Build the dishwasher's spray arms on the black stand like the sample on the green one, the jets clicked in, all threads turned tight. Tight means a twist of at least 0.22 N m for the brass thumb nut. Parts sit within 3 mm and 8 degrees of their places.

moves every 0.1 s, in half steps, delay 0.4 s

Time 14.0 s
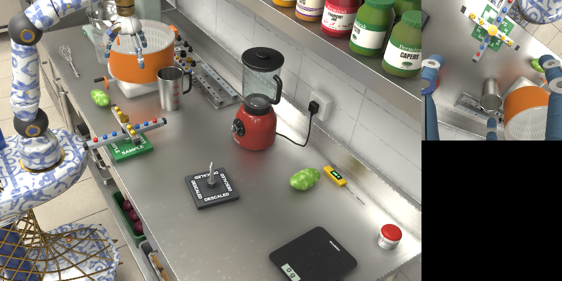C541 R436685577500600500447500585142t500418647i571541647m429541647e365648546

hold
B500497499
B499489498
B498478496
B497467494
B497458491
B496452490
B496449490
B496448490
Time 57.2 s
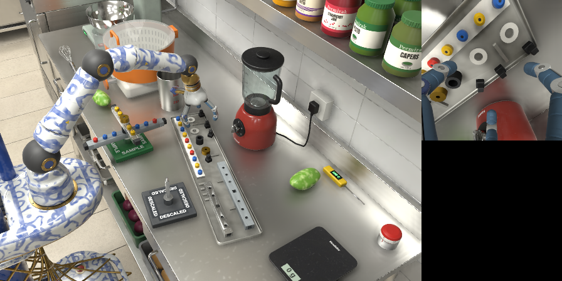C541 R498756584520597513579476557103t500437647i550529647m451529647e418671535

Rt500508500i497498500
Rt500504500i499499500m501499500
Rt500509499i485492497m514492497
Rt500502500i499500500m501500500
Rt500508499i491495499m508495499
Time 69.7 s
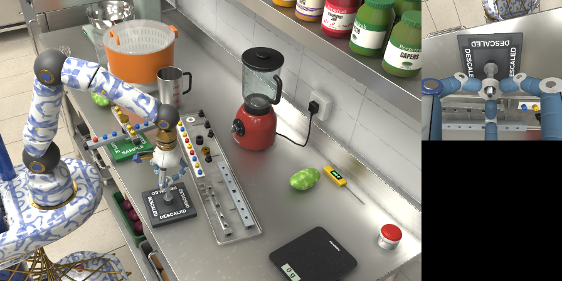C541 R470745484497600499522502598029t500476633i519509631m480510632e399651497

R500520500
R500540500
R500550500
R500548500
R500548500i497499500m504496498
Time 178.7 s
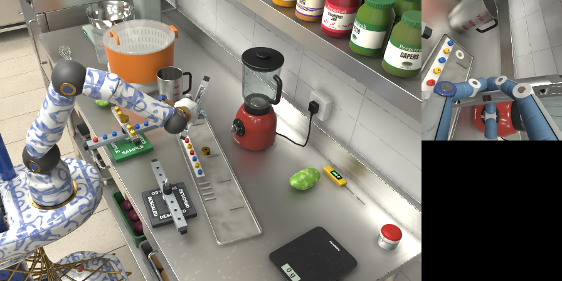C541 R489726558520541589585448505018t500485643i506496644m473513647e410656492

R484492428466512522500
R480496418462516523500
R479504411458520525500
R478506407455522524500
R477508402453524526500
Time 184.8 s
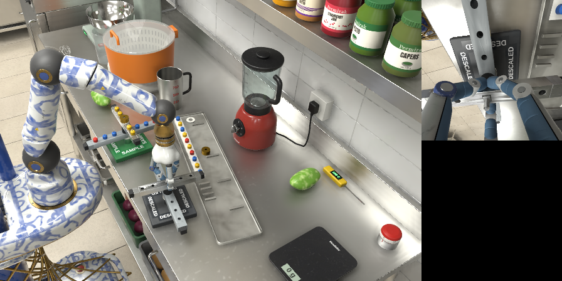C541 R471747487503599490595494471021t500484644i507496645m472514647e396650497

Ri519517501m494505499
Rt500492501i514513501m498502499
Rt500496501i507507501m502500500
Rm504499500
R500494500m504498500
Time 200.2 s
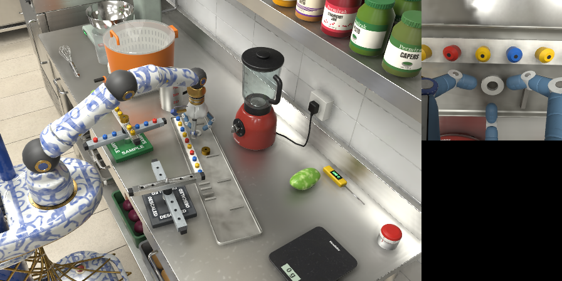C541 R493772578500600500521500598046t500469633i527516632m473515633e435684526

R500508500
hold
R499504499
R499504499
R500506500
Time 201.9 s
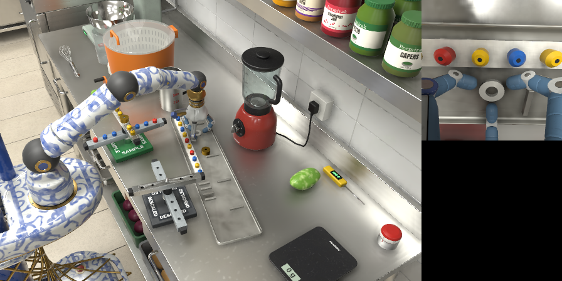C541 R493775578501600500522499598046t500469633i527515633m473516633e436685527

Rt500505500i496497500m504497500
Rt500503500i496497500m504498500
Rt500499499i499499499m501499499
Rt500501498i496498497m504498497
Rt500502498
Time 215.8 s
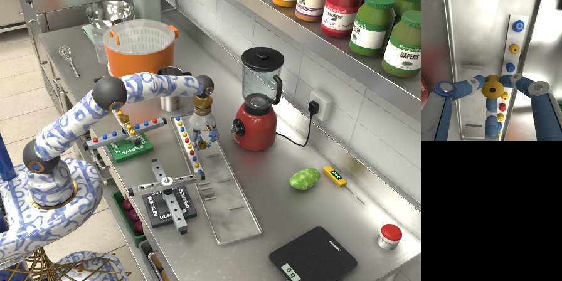C541 R497756540501600500401501516027t500481646i519512646m480511646e431671499

R448446385499508501500
R452452393499508501500
R457460404499508501500
R462470416500506503500
R470480433499504501500
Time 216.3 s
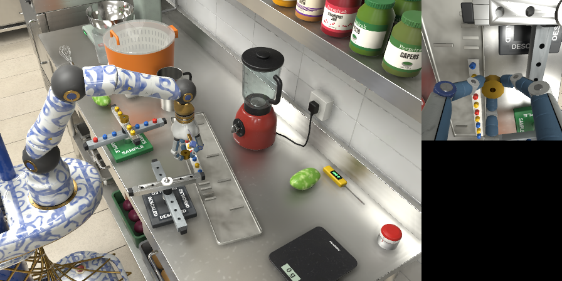C541 R482741510501600500403500523026t500481646i519511646m480511646e408656487

R477488451499504501500
R487492471
hold
R499498496
hold
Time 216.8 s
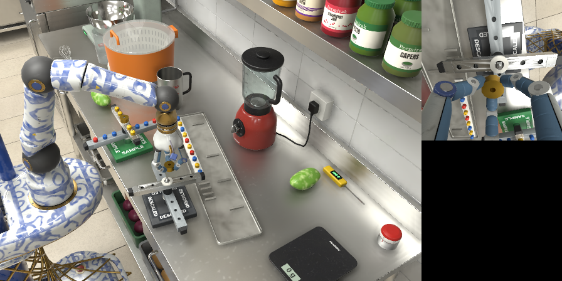C541 R471732487500600500404500529026t500481646i519511646m480511646e393650488

hold
R501502499
R503506497
R502508496501500499500
R500510497
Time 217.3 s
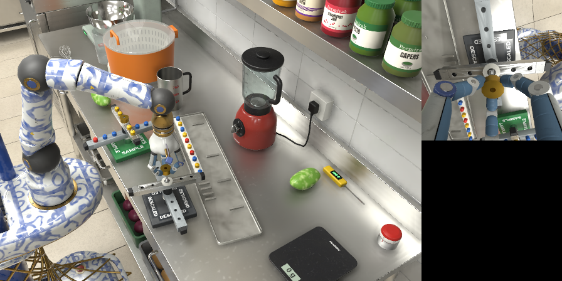C541 R469731484500600500405500530026t500481646i519511646m480511646e391649488

R499510499
R500512500
R500512500
R500510500
R500510500
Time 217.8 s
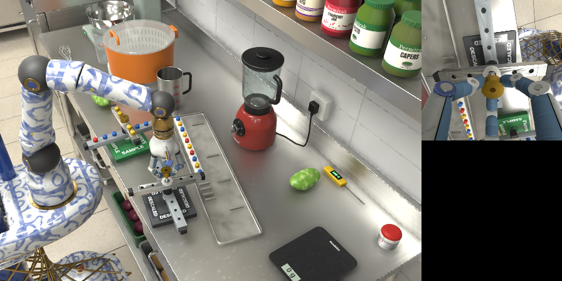C541 R470733483500600500405500530026t500481646i519511646m480511646e392649487

R500510500
R500510500
R500510500
R500510500
R500512500
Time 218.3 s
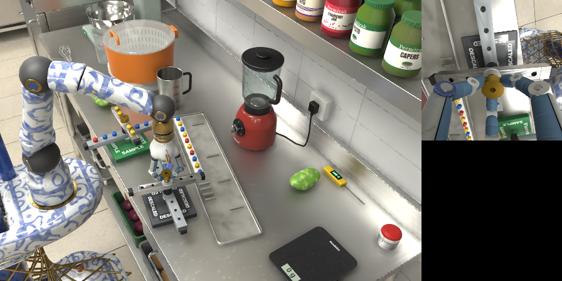C541 R470736483500600500405500530026t500481646i519511646m480511646e392650487

R500514500
R500498500
hold
hold
R500500500
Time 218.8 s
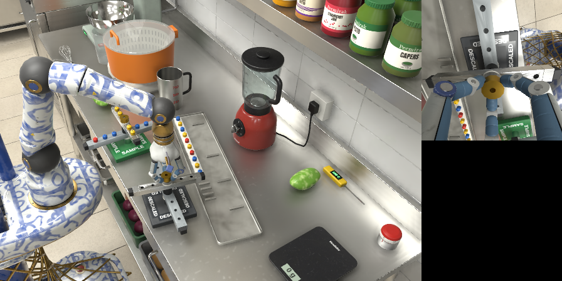C541 R470738483501600500405501530026t500481646i519511646m481511646e393650486

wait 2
R500488500
R500474500
R500468500
R500470500
R500480500
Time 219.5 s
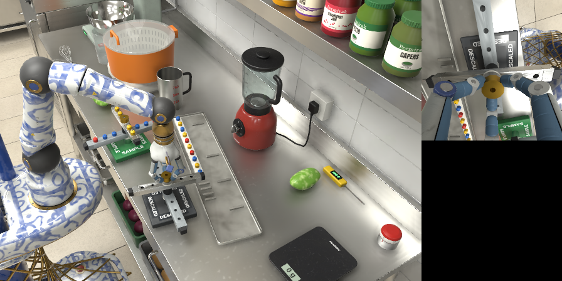C541 R470738483500600500405500530026t500481646i519511646m481511646e393650486

hold
hold
Ri481487489
hold
R501504501
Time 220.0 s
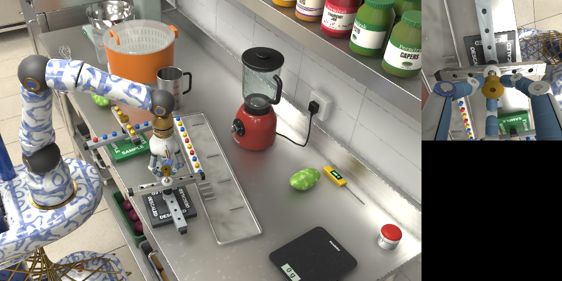C541 R470731483501600500405500530026t500481646i519511646m480511646e391649488

R503508503
R503512503499500501500
R500512503
R499510501500500500500
R500510500
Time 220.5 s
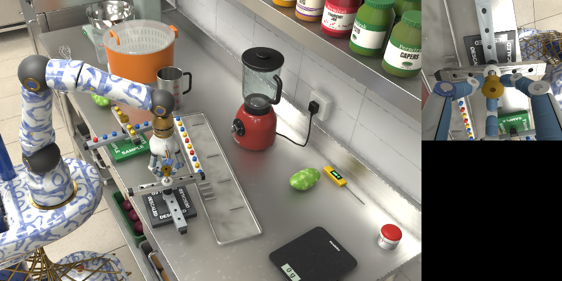C541 R470732483500600500405500530026t500481646i519511646m481511646e391649488

R500510500
R500510500
R500510500
R500510500t500516493i482489491m518489491
R500510500t500512494i486491493m514491493
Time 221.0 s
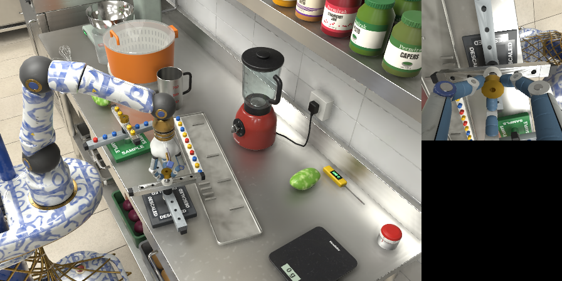C541 R470735483500600500405500530026t500481646i519511646m481511646e393650487

R500510500
R500512500
R500512500t500514494i485491492m515490492
R501512499
R500510500
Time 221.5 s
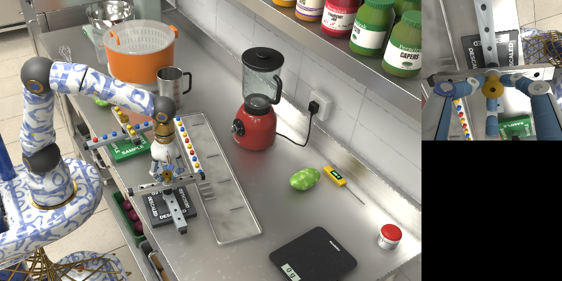C541 R470738483500600500405500530027t500480647i520511646m481512646e393650487

Ri484490492m516489492
Rt500515493i482488490m518488490
R501500499t500517492i480487489m520487489
hold
hold
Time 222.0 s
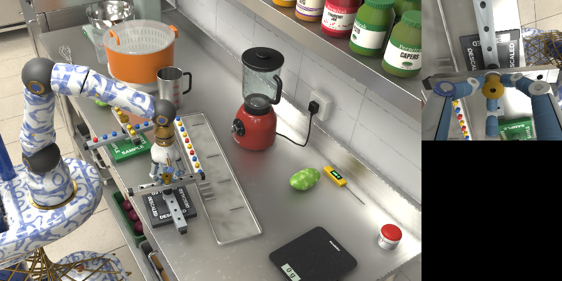C541 R470740484500600500405500530026t500481646i519511646m481512646e394650486

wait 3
R499500499500506500500t500518491i479486488m522486487
R497500500500514500500i478486487
R497500500500534500500
R497500500500556500500i477487487m522485487
R497500500500582500500
R497500500501604501500
R497500500500614503500
R499500501500616503500
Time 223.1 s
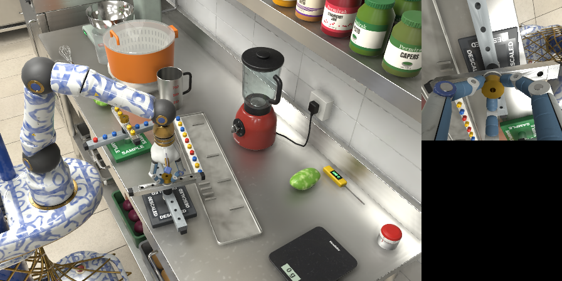C541 R470740484500600500409500541026t500481646i519511646m481512646e394650487

R499500501500616500500
R499500501500616500500
R499502501500616500500
R500502503500616500500
R500500503500616500500
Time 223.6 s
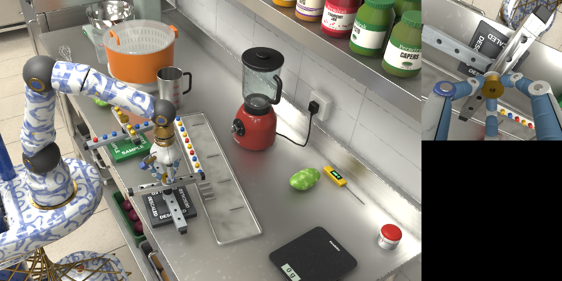C541 R470740483500600500475500597026t500481646i519511646m481511646e394650488

R501502501500616500500
R501502501500616500500
R501502501500616500500
R501502501500616500500
R501502501500616500500e500500497
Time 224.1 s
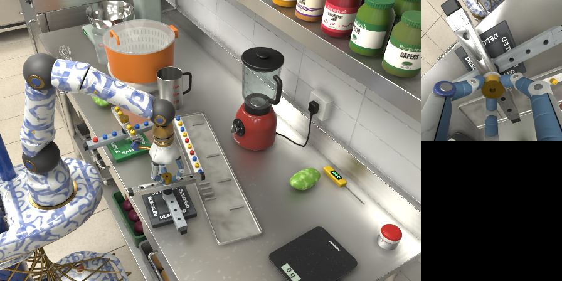C541 R469740483500600500571500571026t500481646i519511646m481511646e394650491

R503502500501616499500
R503502500501616499500
R503502500500616500500
R501502499500616500500
R501502499499616499500t500519490m523487487
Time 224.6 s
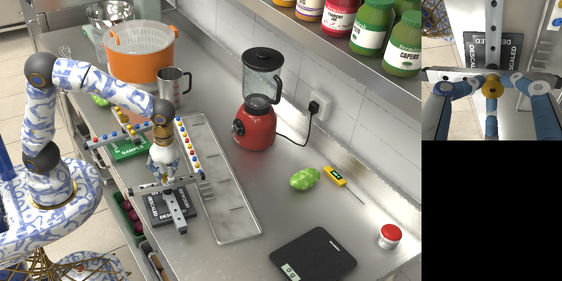C541 R469740484500600500597500475026t500481646i519511646m481511646e394650492

R501502499499616499500
R501502499500616500500
R500502497500616500500
R500502497500616500500
R500502497499616501500
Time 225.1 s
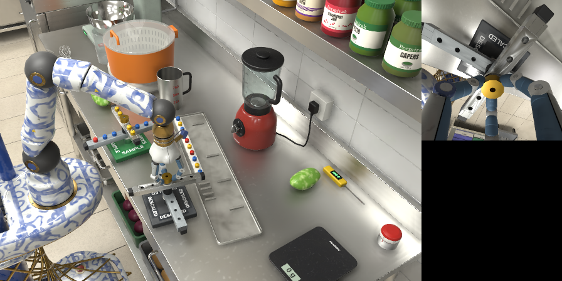C541 R469740484500600500527500404026t500481646i519511646m481511646e394650493

R500502497499616501500
R500502497500610500500
R497502497500580500500
R499502499500548500500
R499502499499530501500
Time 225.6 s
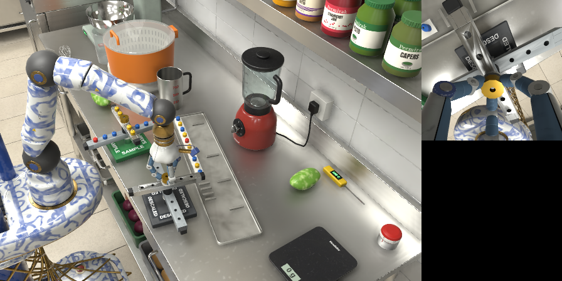C541 R470740484500600500431500428026t500480646i520510646m481511646e395650494

R497502497499524501500
R499502499500524500500
R497502497500524500500i477489487m521486487
R497504497499524501500e504500510
R497504497499524501500e507502532
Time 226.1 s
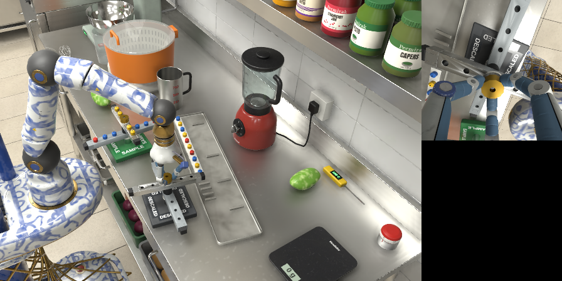C541 R470740484500600500401500484026t500480646i520510646m481511646e395650495

R497502500499524501500e508504551
R497500500497516500500e506504546
hold
R499500499500502500500
hold
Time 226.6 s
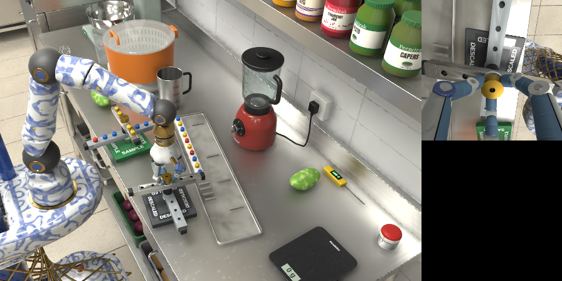C541 R470740484500600500400500506026t500480646i519511645m481510646e395650498

hold
R499500499499492501500t500518492i479489489m520488489
R499500499499484501500t500508497i490495496m509494496
R497500500500466500500t500499500i500499500m501500500
R497500500500446500500i501500500m500501500
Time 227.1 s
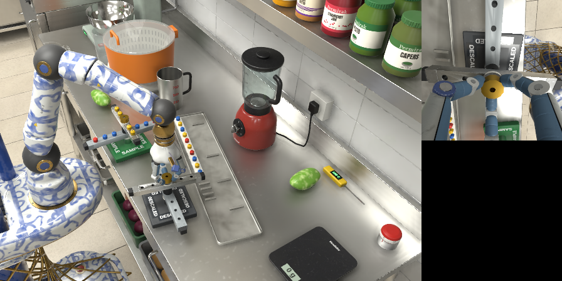C541 R470740484500600500401500514026t500480646i519511645m481510646e396650504

R499502499501418501500t500499500i502500500m499501500
R500502500501396501500t500499500i502501500m499502500
R500500500500386500500t500497500i504502500m497502500
R499500501500384500500t500497499i503501500
R500500500500384500500i501500500m499501500
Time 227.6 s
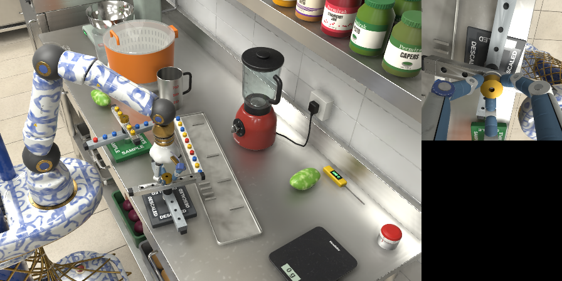C541 R470740484500600500400500491030t500478647i520511646m479510646e396650503

R501500499500384500500t500498499i500501500
R500498500500384500500t500498500i500501500m500501500
R500498500501384501500
R500500500500384503500i501501500m499501500
R500500500500384500500
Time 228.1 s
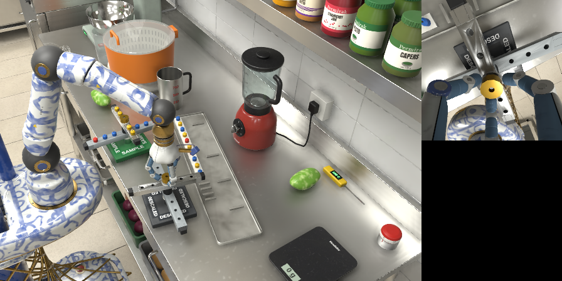C541 R470741484500600500453500412036t500474646i523513646m476513646e396650501

R500500500500384500500
R500500500501384501500
R500500500501384501500
R500500500500384500500
R500500500500384500500
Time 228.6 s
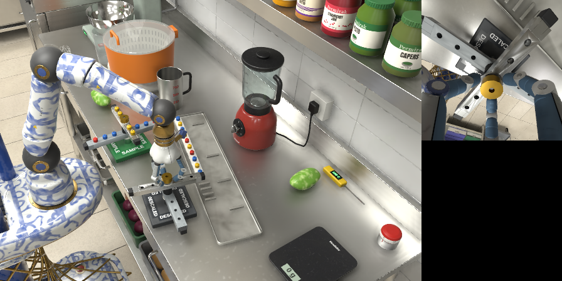C541 R470740484500600500553500415039t500473646i524514646m476514646e395650499

R500500500500384500500
R500500500500384500500
R499500499499384501500
R500500500499384501500
R501500499501386501500
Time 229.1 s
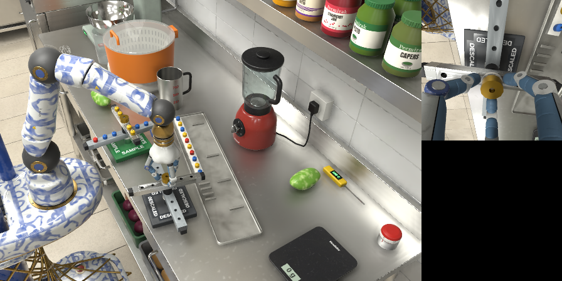C541 R470740484501600500600499503039t500473646i524514646m476514646e395650498

R500498500501384501500
R500500500500384500500
R500500500500384500500
R500500500500384500500
R500500500500384500500
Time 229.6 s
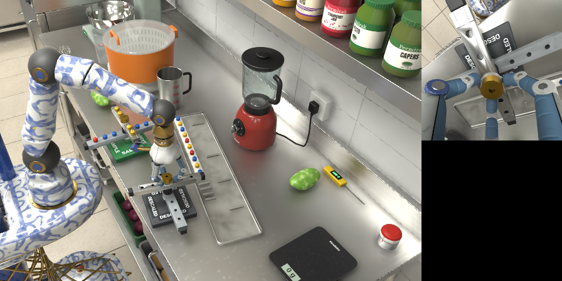C541 R470740484500600500548500588039t500473646i524514646m476514646e395650497

R500500500500384500500
R500500500500384500500
R500500500500392500500
R500500500500430500500
hold
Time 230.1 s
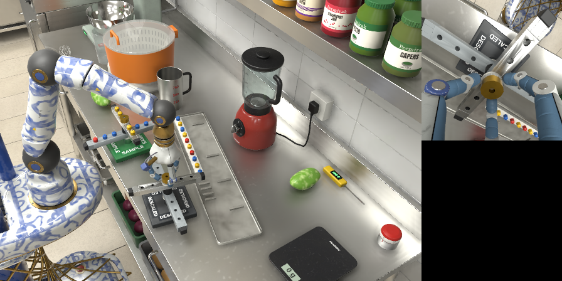C541 R470740484500600500449500586039t500473646i524514646m476514646e395650496

hold
hold
R500498500500506500500t500504500i497498500m504498500
R500498500500514500500
R500500500500534500500t500504500
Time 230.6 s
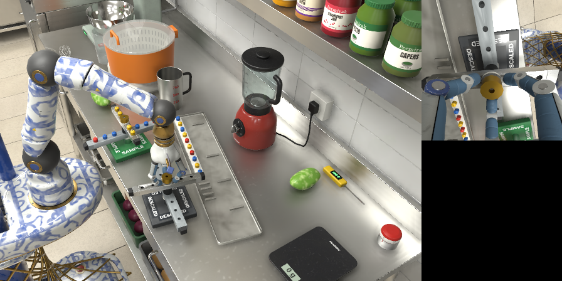C541 R470741484500600500405500530039t500473646i524514646m476514646e395650495

R500500500500556500500t500504500i497498500m504498500
R499500501500582500500t500504500i497498500m504498500
R500500500500604500500t500504500m499500500
R500500500500614500500t500499500i496498500m499499500
R500500500500616500500t500504498i496498498m505495497
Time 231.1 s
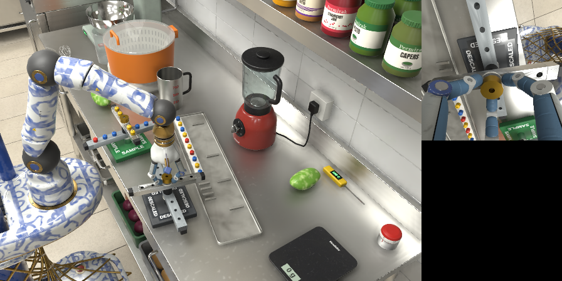C541 R470740484500600500409500541032t500476646i521513646m479512646e395650495

R500500500500616500500t500511495i486493493m516490492
R500500500500616500500t500520491i478489487m523486487
R500500500500616500500t500520490i477488486m524486486
R499498501500616500500
R499498501500616500500t500519491m522487487
